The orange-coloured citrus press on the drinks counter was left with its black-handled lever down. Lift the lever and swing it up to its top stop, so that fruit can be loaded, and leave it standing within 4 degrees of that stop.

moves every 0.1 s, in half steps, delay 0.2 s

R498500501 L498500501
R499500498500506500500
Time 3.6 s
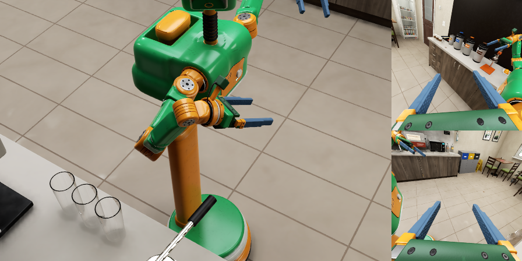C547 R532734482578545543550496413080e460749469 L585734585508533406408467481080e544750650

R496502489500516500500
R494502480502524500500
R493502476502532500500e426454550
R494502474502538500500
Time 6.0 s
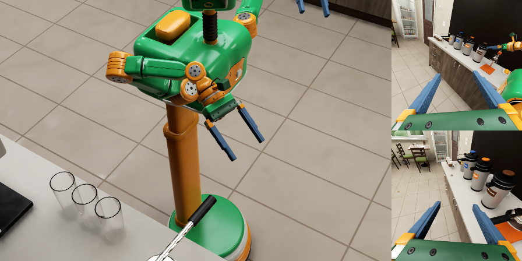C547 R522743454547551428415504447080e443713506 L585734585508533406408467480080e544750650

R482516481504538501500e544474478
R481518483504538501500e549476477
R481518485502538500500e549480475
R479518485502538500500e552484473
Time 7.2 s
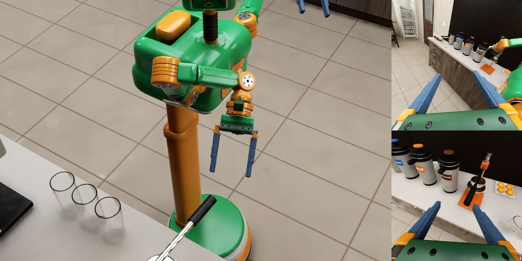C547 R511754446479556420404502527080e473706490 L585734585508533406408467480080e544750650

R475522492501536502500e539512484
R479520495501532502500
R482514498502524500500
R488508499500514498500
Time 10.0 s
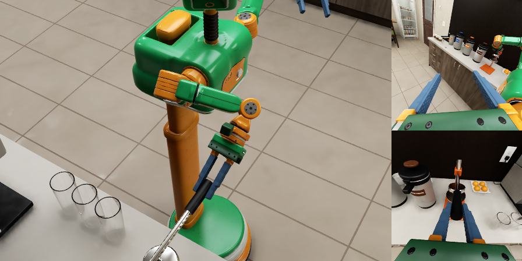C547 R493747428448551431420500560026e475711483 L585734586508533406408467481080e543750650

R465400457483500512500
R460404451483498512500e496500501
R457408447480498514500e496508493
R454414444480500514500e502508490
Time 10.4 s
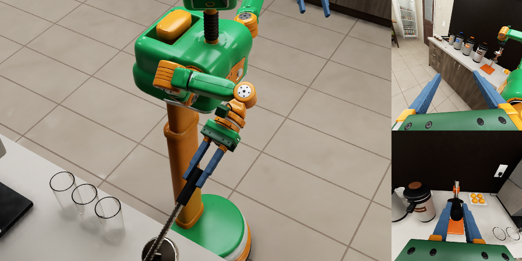C547 R488726421446542427420500559026e474708487 L585734586508533406408467481080e543750650

R449420439483502512500e509508488
R447426438485500513500e511510486
R454446450487500511500e510512486
R464466463490502508500
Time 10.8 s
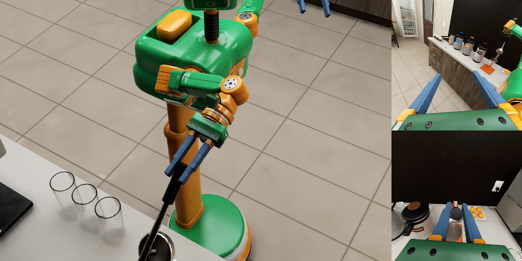C547 R479707409444530423419500559026e476710484 L585734586508533406408467481080e543750650

R476484480
hold
hold
hold
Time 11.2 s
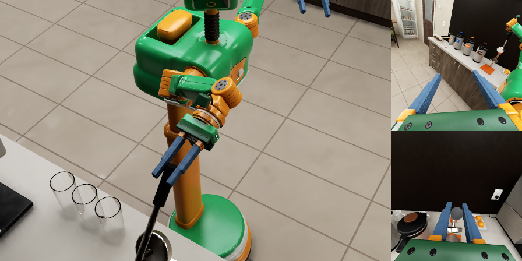C547 R476702404443525422419500559026e477711483 L585734585508533406408467481080e543750650

R489502495
R487500495
R485500492
R484498490
R484498490
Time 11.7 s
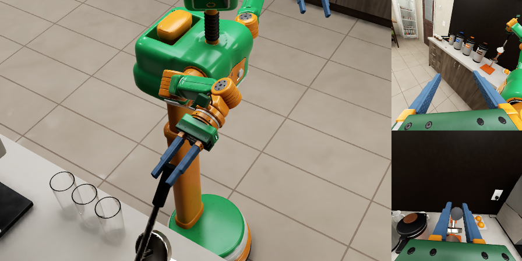C547 R475701404443525422419500559026e477711483 L585734585508533406408467481080e543750650

R484498490
R484498490
R484498490
R484498490
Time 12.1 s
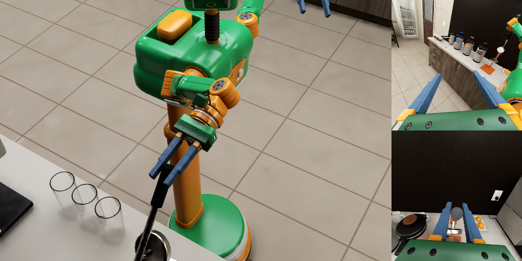C547 R475700402443525422419500559026e478711482 L585734586508533406408467481080e543750650

R492502498500500500500
R490504498
R490504498
hold
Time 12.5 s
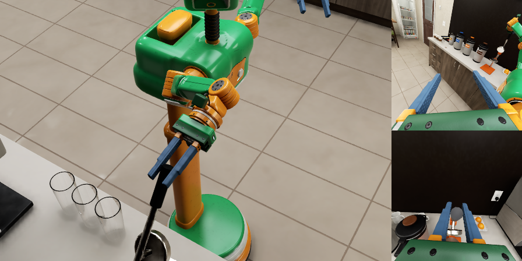C547 R474700402443525422419500559026e479711482 L585734585508533406408467481080e543750650

hold
hold
R492502498
hold
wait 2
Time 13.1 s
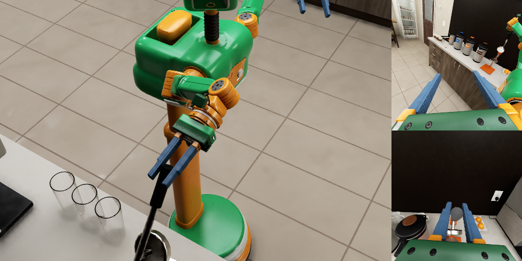C547 R474700402443525422419500559026e479711482 L585734585508533406408467481080e543750650

hold
R492502498500500500523
hold
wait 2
R506500508500500500531
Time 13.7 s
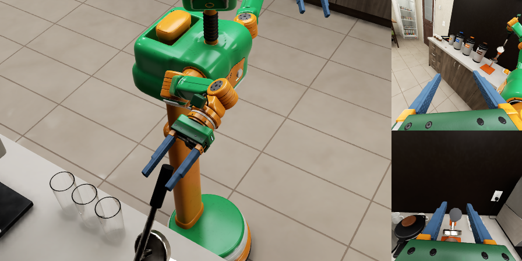C547 R473700402443525422419500559049e479711482 L584734585508533406408467481080e543750650

R514496520
R521490534e497494505
R530486548
R538482558
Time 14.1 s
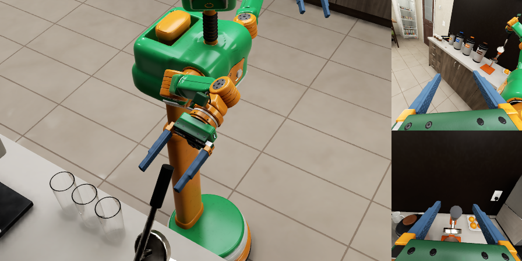C547 R475700404442524422419499559080e479710483 L585734585508533406408467481080e544750650

R541482561e519486517
R538484556500502498500e519496507
R529488544e516500500
R516494526e513502497
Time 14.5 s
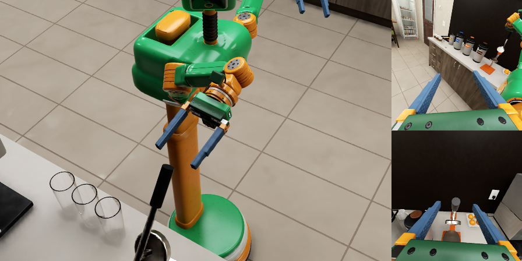C547 R484696416443524422419500559080e480708486 L585734585508533406408467480080e544750650

hold
R496502501
hold
hold
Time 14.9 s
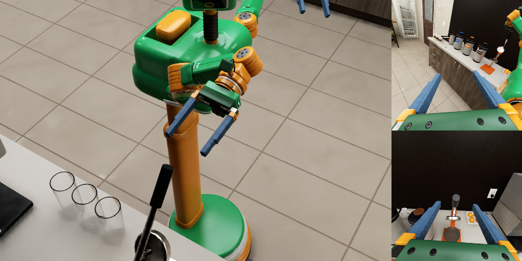C547 R488695421442524422420500559080e483708486 L585734585508533406408467481080e544750650

hold
hold
R498498501
hold
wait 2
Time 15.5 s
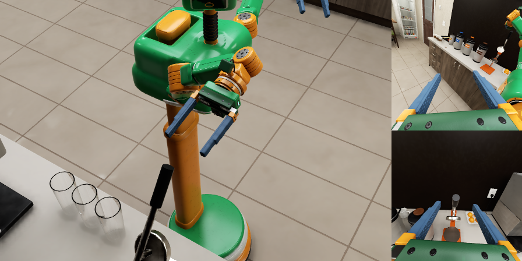C547 R488694421442525422420500560080e483708486 L585734585508533406408467481080e544750650

hold
hold
hold
hold
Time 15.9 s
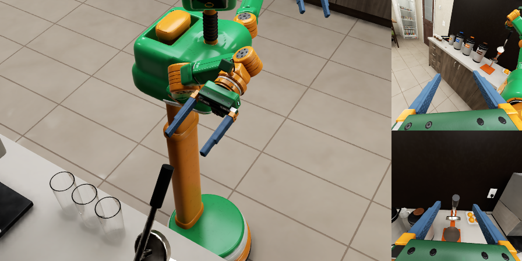C547 R488694421442525422420500560080e483708486 L585734585508533406408467481080e544750650

hold
hold
hold
hold
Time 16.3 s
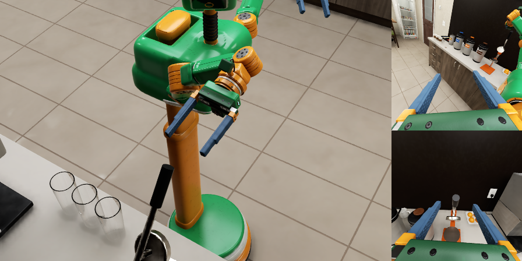C547 R488694421442525422420500560080e483708486 L585734585508533406408467481080e544750650

done
